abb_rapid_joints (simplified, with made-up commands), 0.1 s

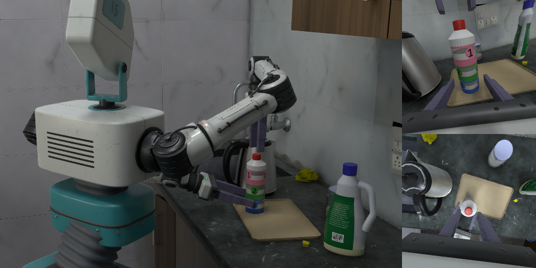R joints 121 33 -108 75 115 -96 79, 525 -217 226, 0 0 -100, -64 -77 0, 50. L joints 50 12 -80 98 1 -36 -127, 509 -196 49, 59 -74 -31, -78 -62 0, 89. Torso joints 345. Base. Camera -936 -980 657, 81 54 -23, 56 -83 1
T_ROB_R: MoveAbsJ [121.2,32.9,-108.4,75.5,115.3,-96.1,79.4], v10, fine, tool0;
T_ROB_R: g_MoveTo 50.0;
T_ROB_L: MoveAbsJ [50.2,12.4,-79.7,97.8,1.2,-36.4,-126.5], v10, fine, tool0;
T_ROB_L: g_MoveTo 88.5;
Set_torso [345.3];
Set_base [0.0,0.0,0.0];

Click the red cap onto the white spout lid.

T_ROB_R: MoveAbsJ [123.9,35.5,-107.1,81.1,116.5,-97.8,83.0], v300, fine, tool0;
T_ROB_L: MoveAbsJ [51.5,17.8,-79.4,107.9,3.4,-41.4,-126.4], v500, fine, tool0;
